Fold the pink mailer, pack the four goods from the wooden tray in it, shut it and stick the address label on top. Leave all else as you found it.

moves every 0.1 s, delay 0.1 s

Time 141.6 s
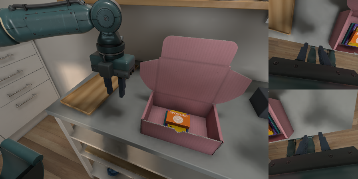C538 R585568288500600500594500466032e625514223 L484568327501600500593499463032e410522318 E522538

hold
hold
L501500501
hold
hold
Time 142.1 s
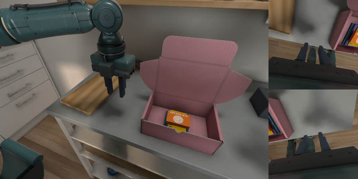C538 R585568288500600500594500466032e625514223 L485569328500600500593500463032e411522318 E522538

hold
B496499501
B484497503
L499499499 B469494506
B457491508
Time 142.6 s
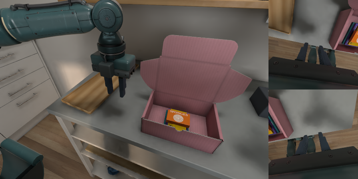C538 R585568287500600499594500466032e624514223 L484569328500600500593500463032e411521317 E522538

B452490509
B455490509
B465492507
B481496504
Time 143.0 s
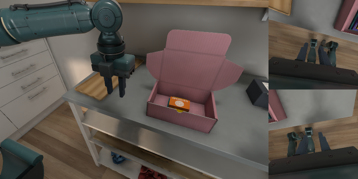C538 R586568288500600500594500467032e625514224 L484568328500600500593500463032e411522318 E522538

L501501502
hold
hold
hold
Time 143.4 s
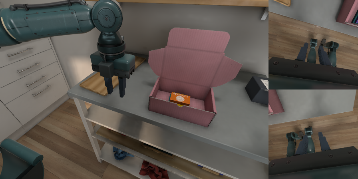C538 R586568287500600500594500466032e625514223 L484568328500600500593500463032e411522318 E522538

hold
hold
hold
R500495500e500495500 L500495500e500495500
R500488500e500488500 L500488500e500488500
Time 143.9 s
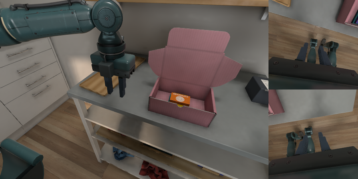C538 R585568287500600500594500466032e625514223 L484568328500600500593500463032e411522318 E522538

R500480500e500482500 L500480500e500481500
R500475500e500478500 L500475500e500478500
R500474500e499476500 L500473500e500477500
R500476500e499478500 L500476500e500478500
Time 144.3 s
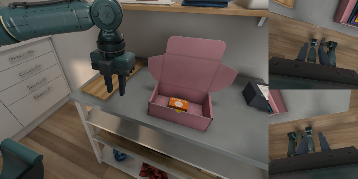C538 R586566288500600500594500467032e625515223 L484567328500600500593500463032e411523318 E522538

R500481500e500481500 L500481500e500480500
R500482500e500481500 L500483500e500481500
R500482500e500481500 L500482500e500481500
R500485500e501482500 L500485500e499482500
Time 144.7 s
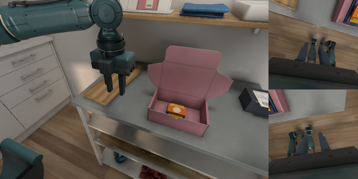C538 R586566287500600500594500466032e624514223 L484567328500600500593500463032e411522318 E522538

R500492500e501488500 L500492500e499488501
hold
hold
R500500500
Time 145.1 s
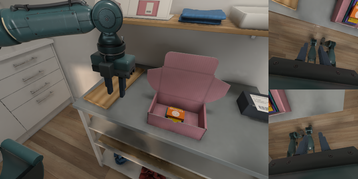C538 R586568288500600500594500466032e625514223 L484569328500600500593500463032e411522318 E522538

hold
hold
E486500
E458500
E426500
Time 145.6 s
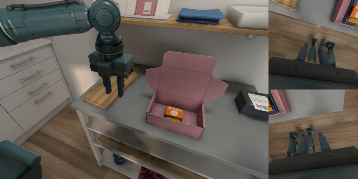C538 R584568290500600500595500469032e625514227 L481568327500600500594500466032e408522315 E520538

E405500
E404500
E425500
hold
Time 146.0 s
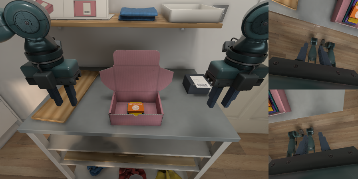C538 R554568317500600500600500507032e616514274 L446568314500600500600500504032e382522275 E498538

hold
hold
hold
hold
hold
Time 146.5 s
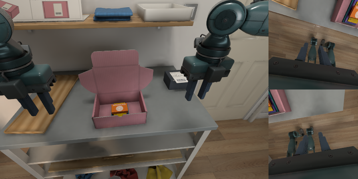C538 R545568322500600500599500517032e610514286 L437568308500600500599500514032e378522263 E492538

hold
R491503519505485507500 L500503520507515494500
R483506538510470515500 L500506539514530489500
R480507545512465517500 L499508547516536487500
R480507545513465517500e500516509 L499507547517536487500e495518497
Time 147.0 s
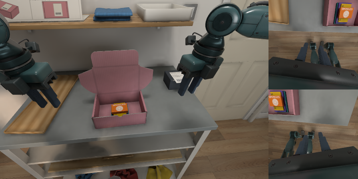C538 R540570333485599507589510545032e611517287 L437570319512599512598490484032e376525262 E492538

R479507544513465517500e497516511 L499506546517536487500
R479506545513465518500e493520516 L500506547517536486500
R480507545513465518500e488522520 L500507547517536486500
R481507544513466517500 L499507546517535487500
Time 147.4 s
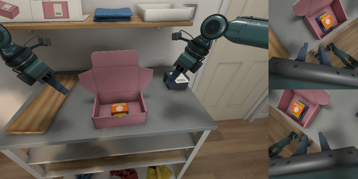C538 R531572352456589509550516585032e609525293 L436573339541589521572483433032e375534264 E492538

R484507543512469516500 L499507544516532488500
R487508541510472514500 L498507542515529489500
R491507536509476511500 L497506537512525491500
R494506531508480510500 L497506533510521493500
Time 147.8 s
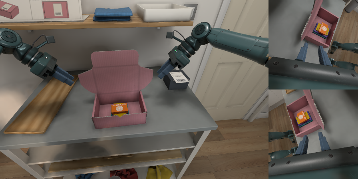C538 R524576370435576497504507600032e598536304 L434576358563576515531493405032e383543275 E492538

R497505522506486507500 L499504523508515495500
R499503510503494503500 L500502510504507497500
R500499502501499501500
hold
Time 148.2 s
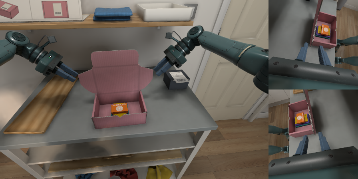C538 R523577378430571490486500599032e586541312 L434578365571570509513500401032e395546286 E492538

hold
R491509501501500500500 L507509504501499501500
R483517501501499500492 L514517507502499501492
R481518500e492505504 L516518506501500500500
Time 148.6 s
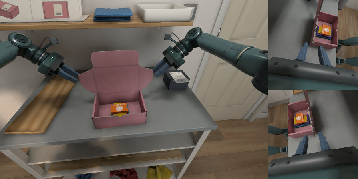C538 R521580378430570491486499599032e585542312 L436581367570571510514501401031e395547286 E492538

R485514500501500500468e496503502 L513514504500500500473
R492508499e498502501 L507508501
L503503500
hold
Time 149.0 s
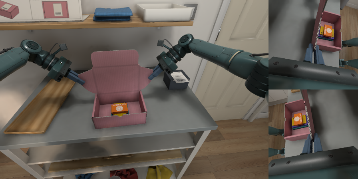C538 R515585378430571491486498599007e582544313 L440586368570571511514501401006e397550288 E492538

hold
hold
R500500500500501500500 L500500499500499500500
R500500498500507500500 L500500497500493500500e486499490
R500500494500514500500 L501500494499486500500
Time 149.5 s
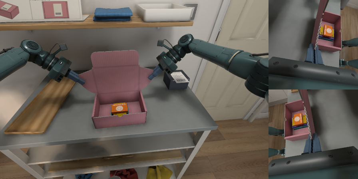C538 R515585378430571491486499599002e582544313 L440586368570571511515502401002e396550287 E492538

R500501490501523500500 L503501491499478500500
R499501488501529500500e540486477 L504501489499471500500e467494468
R498501487501530500500 L506502488499470500500e473488471
R496501488500529500500 L507502489499471500500e481480479
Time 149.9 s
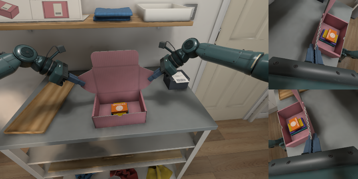C538 R515585374430570514518499598002e597541306 L441585365563570533545502411002e384549276 E492538

R495500490500526500500e507468490 L507502491498473500500
R495500492500523500500 L506502493498477500500
R495500494500520500500 L506503494498480500500
R495500494499519499500e491481501 L506503494498480500500e501499502
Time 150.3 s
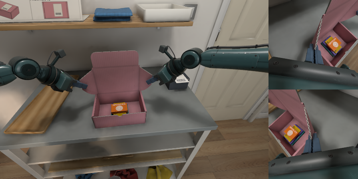C538 R514585370441570540555499583002e602529300 L445585361546569556576502435002e378541269 E492538

R494500494499520499500e493496504 L507503495497479500500e504509506
R492501494499523500500e492508508 L509503496497478500500e508514512
R491501495500525500500e487510512 L509503497498476500500e512513516
R489500496500527500500 L511503497498473499500
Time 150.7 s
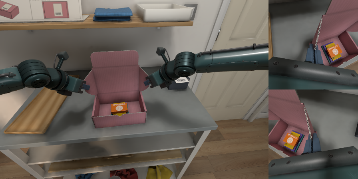C538 R511585366456570557578499562002e599525302 L448585358527569567592502462002e379543271 E492538

R488499496500529500500 L512503498498470499500
R488499497500529500500 L512502500499470499500
R489500499500526500500e458497518 L511502501499473500500
R491501499501518500500e469498512 L509503501500482500500
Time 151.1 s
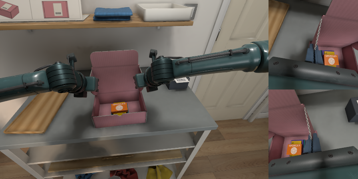C538 R506584364483569570597500524002e586527309 L453585357497569573600500504002e389545282 E492538

R494502497504508500500e484500506 L507504499503492500500
R496504494508501501500 L505506497507498501500
R497506493511499501500 L505508495510500501500
R497508491514498501500 L504510493513501502500
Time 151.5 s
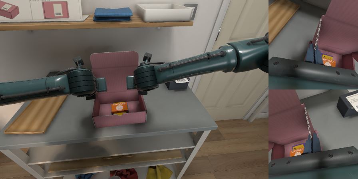C538 R504586363495564577600501506002e578527313 L456586357484564575598500521002e396547287 E492538

R497509490516498502500 L503512492516501502500
R498511490517498502500e493517505 L503513492517501502500
R498512490518497502500e490517505 L503513492517501503500
R499512491517497501500 L502514493517501503500
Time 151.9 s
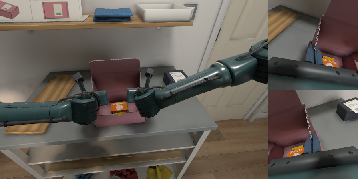C538 R504590360494543590600503505002e576534315 L456590353482543588598497521002e395554286 E492538

R499512492517498501500 L501514493517501502500e505519499
R500511493515498502500e492526503 L500513494515500502500e506516500
R501510495512498501500e499527500 L500511496512500502500e504509501
R501506497507499500500e502519499 L499507498507500502500e503510499
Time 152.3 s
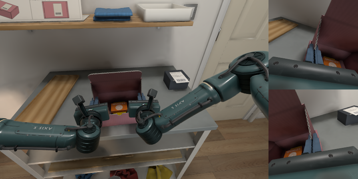C538 R505594357492519598600504507002e572544316 L456595350481518597598496520002e397562285 E492538

Le501507499
R499500500500500500500
hold
L500502501500499500514
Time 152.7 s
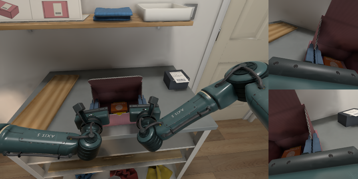C538 R505596356492512599600504508002e572549316 L456596349482512598598496519002e397564285 E492538

L500502500
L499500499
L499498486498502502500
L497495471495506504500
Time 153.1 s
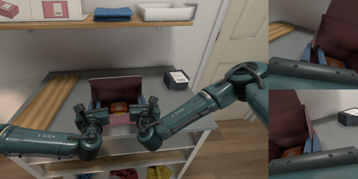C538 R505596356491513599600505508002e572549316 L456597349481512598598496519016e397564285 E492538

L491491468493505502500e479485487
L484487475490502501540
R501500500501500500500 L478479487482504506540
L474472497475508513540
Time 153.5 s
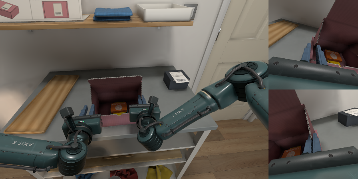C538 R505596356491513599600504508002e572549316 L453593337487522597599501513021e389559279 E492538

L478468501473513519540
L484468502473517522540
L488469504472519524532
R500500500 L491470508472522524500e505456494
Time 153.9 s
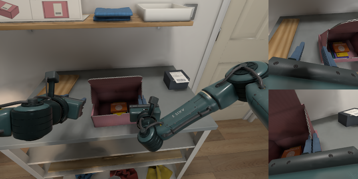C538 R505596356491512599600504509002e572549316 L443580337493555584596527490056e377537268 E492538

L496471515472525522500e513460504
L501473521473528520500
L507476525474530517500
L514479528476530515500
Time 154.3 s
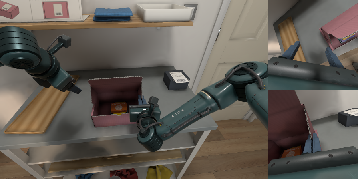C538 R505596356491512599600504509002e572549316 L441567343496582557571542443080e383520269 E492538

L521483527479528512500
L530489522483523509500
L537495517488518506500
L543500512492513504500e547497524
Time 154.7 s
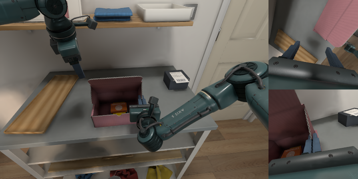C538 R505596356491512599600504508002e572549316 L450559355498596529533528410080e401515284 E492538

L547503508495509502500
L551503507496508502500
L543503506496506501500
L523502503498503500500
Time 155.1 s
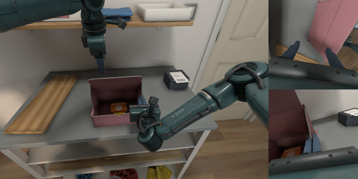C538 R505596356491512599600504508002e572549316 L471560359497598519516519403080e422515294 E492538

L505501501
hold
hold
hold
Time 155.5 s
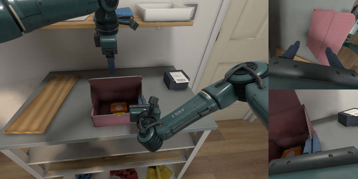C538 R505596356491512599600504508002e572549316 L477560360498599517513517402080e429516296 E492538

L501507492498501500500
L504514485496503500500
L504518484494502499500e495505501
L502520487492500499500e499506502
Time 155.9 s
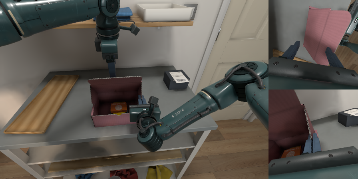C538 R505596356491512599600504509002e572549316 L478563357498599514511514402080e427517296 E492538

L501524490490500499500
L501527493491500499496
L501526496493500500500
L500524500496500500487
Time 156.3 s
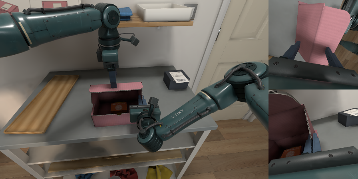C538 R506596356491512599600504508002e572549316 L478573352500600499511499401076e427521297 E492538

L500522502498500500500
L499519503
L499516504503500500500
L499513505507500501488
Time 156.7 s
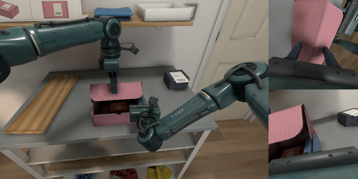C538 R506596356492512599600504508002e572549316 L478581352500600496511496401064e428526299 E492538

L499510506512500502500
L499507507515500502484e487492495
L498505506514500501500
L498503505511500501493
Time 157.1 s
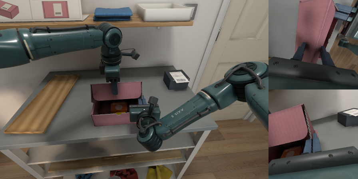C538 R505596356492513599600504508002e572549316 L478584354498599513511513401041e424526298 E492538

L499502503
R500499500501499501514
R500499499
R500499495e506508498
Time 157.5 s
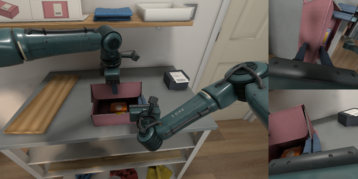C538 R505596356491512599600504508007e572549316 L478584355498598519510519402039e422524297 E492538

R504498481498499498500e511508497 L500502501502499500500
R509496467497498495500e513503497 L500503500503499500500
R518495468498498496500e523506493 L500505498504500501500
R529496479499499496510e537511486 L500507497507500501500
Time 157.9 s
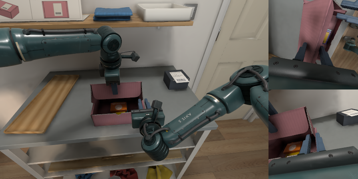C538 R508594346489515598599500511016e576551315 L478585355498597522511522403039e421524297 E492538

R540498495501497484500e552507477 L500512495512500502500
R545499507503494470500e558500469 L499516492517500502500
R546500514504493462500e558497463 L499519491520500502500
R544501517504492458500e549493462 L499519492520500502500
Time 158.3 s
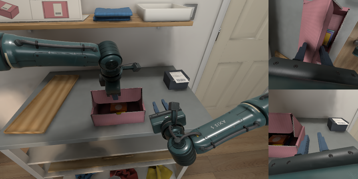C538 R526593345488517598594469517026e596553306 L479589351495591542510542410039e417522295 E492538

R541502522504492459500e541493462 L499518494518500502500
R540504528503493462500e532493466 L500516495513499502500
R540506534502493465500e524495470 L500513494497499500500
R537507539502494469500e515494481 L501510492480500498509
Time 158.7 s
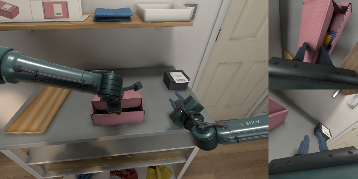C538 R544594356487518597558421522026e615550289 L479596348493579561509561421039e417523295 E492538

R536509544503494471500e507491492 L501508489472500497500
R535509546502494473500e502496497 L502508488470500496515
R536509547502495473500e500500500 L502510488472500496500
R533509542502496475500e496499506 L502512490476500497512
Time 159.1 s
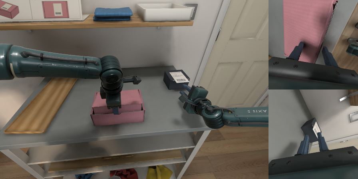C538 R560598375487520597517404522026e619548284 L479599344497597526511526404062e417526296 E492538

R520506527501497485500 L502514493480501498500
R506502509500499495500 L501514498486501498500
L501509499493500499500
hold
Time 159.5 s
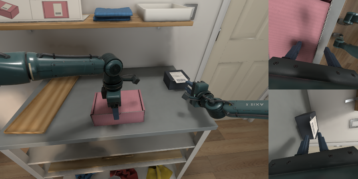C538 R568600385488521597497402521026e618548286 L479604342500600501511501401070e420533298 E492538

hold
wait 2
R499500501
hold
R499500501
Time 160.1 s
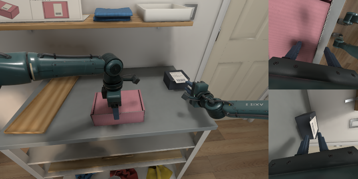C538 R567600385488521597497402521026e618548286 L479604342500600502511502401070e421533299 E492538

hold
hold
hold
R499504521500499500500 L501493499
R498506540500498500494 L500482502498500500460
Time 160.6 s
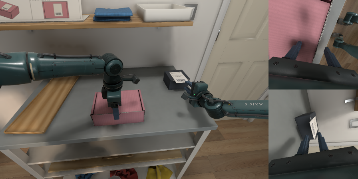C538 R567600386488521597497402521026e618548286 L479604342500600501511501401070e421533299 E492538

R497505536 L499473519499497500500
R498503521500499500477 L499471534500492500500
R499501509 L501479531500480500500e522495504
R500500503 L503489522500468500500e520496503
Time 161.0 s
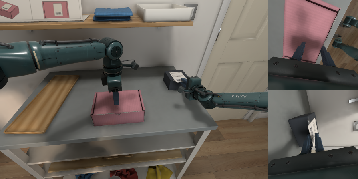C538 R566602399486521597497402521007e611550294 L479593351500600500521500402044e425531299 E492538

L504494517500462500500e518498502
R500499500 L504496515501461500500e517498502
R501498496502500500500e502498498 L505496516501460500500
R501494492504500500500 L505495516500460500500
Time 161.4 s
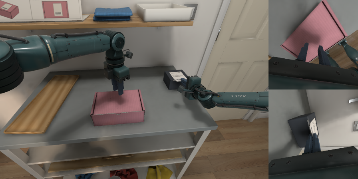C538 R566601399486520597498402520000e611550294 L481591359500600500571500429030e433529300 E492538

R502485484506500500500 L505496515500461500500
R502476478507500501500 L505496515501461500500
R496476474507500501500 L505496515501460500500
R487480473506500501500 L504496514500463500500
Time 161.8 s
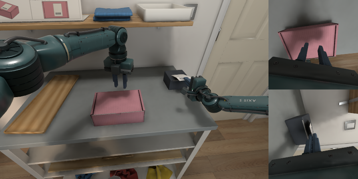C538 R566594391486511598498401511000e615549289 L483589365500600500598500482030e443531301 E492538

R473487470504501501500 L502497509500477500500
R461493467e495499507
R455497465500501500500e488501515
R454498465e483505519
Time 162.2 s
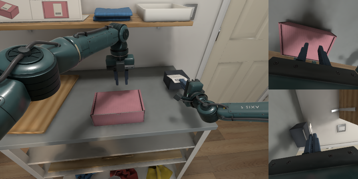C538 R553589377487507599499400507000e617548287 L483588368500600500599500511030e451533301 E492538

R453499464500501500500e480508522
R453499464e475510525
R452499467501501500500e467513529
R451499471e459516530
